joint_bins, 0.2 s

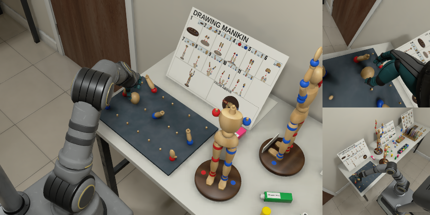R joints -16 31 18 104 -53 15 53, 496 264 876, -1 -1 -100, 92 40 -2, 49, tips 13 9 105, 20 70 105, 5 70 106. Torso joints 525. Base. Camera -96 -493 1885, 46 47 -76, 71 -70 -1

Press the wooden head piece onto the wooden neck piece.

127 128 127 128 128 128 129 154 128 128 128 128 128 128 128 128 128 128 128 128 128
